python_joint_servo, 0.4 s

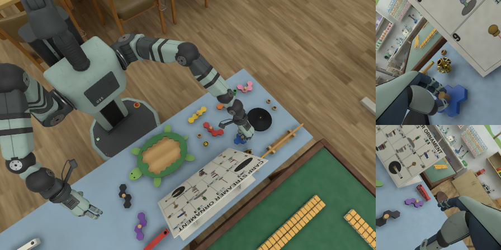R joints 170 -6 -36 118 -31 -20 -11, 459 -323 958, 0 0 -100, 100 0 0, 81, tips 13 -11 103, 20 89 104, 5 90 105, -8 33 56. L joints 117 18 6 64 4 -15 -18, 686 324 751, 0 0 -100, -100 -5 0, 6, tips 13 -30 104, 20 -50 105, 5 -47 105, -8 -34 55. Torso joints 551. Base. Camera 732 -116 1797, -25 27 -93, 73 68 0
right.servo_j([2.967, -0.102, -0.632, 2.061, -0.546, -0.345, -0.200])
right.gripper.move(0.081)
right.move_thumb(0.013, -0.011, 0.103)
right.move_index(0.020, 0.089, 0.104)
right.move_middle(0.005, 0.090, 0.105)
right.move_ring(-0.008, 0.033, 0.056)
left.servo_j([2.034, 0.316, 0.103, 1.112, 0.075, -0.267, -0.311])
left.gripper.move(0.006)
left.move_thumb(0.013, -0.030, 0.104)
left.move_index(0.020, -0.050, 0.105)
left.move_middle(0.005, -0.047, 0.105)
left.move_ring(-0.008, -0.034, 0.055)
torso.move(0.551)
base.move(0.000, 0.000, 0.000)

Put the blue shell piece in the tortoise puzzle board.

right.servo_j([2.968, -0.102, -0.632, 2.063, -0.546, -0.345, -0.200])
right.move_thumb(0.013, -0.010, 0.103)
right.move_index(0.019, 0.089, 0.104)
right.move_ring(-0.008, 0.033, 0.055)
left.servo_j([2.132, 0.326, 0.085, 1.179, 0.073, -0.299, -0.336])
left.gripper.move(0.000)
left.move_thumb(0.013, -0.036, 0.103)
left.move_index(0.020, -0.045, 0.105)
left.move_middle(0.005, -0.045, 0.104)
left.move_ring(-0.008, -0.034, 0.051)
